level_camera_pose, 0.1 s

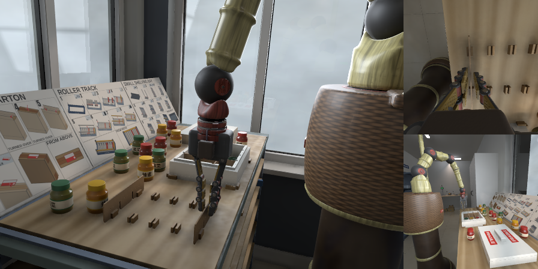R 32 331 623, 1 100 0, -96 1 29, 14. Base. Camera 395, 1 26 97, 100 -6 0
R508583406501600500404501529014 B500500500

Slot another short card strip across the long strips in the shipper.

R508585406500600500404500528000
